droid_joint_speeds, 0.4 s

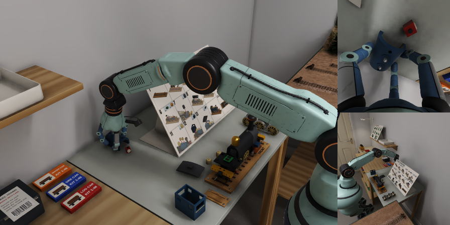R joints 14 56 51 1 53 -83, 675 -176 20, 18 -7 -98, 36 93 0, 51, tips 0 -56 149, 18 13 147, -18 13 147. Torso joints 243. Base. Camera 191 708 744, 24 -82 -52, -96 -26 -3

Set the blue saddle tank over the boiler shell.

[0.01, -0.03, 0.01, 0.02, 0.04, 0.03, 0.75, 0.000, 0.004, 0.000, -0.003, 0.001, -0.001, 0.000, 0.000, 0.000, 0.000, 0.000, 0.000, 0.000]
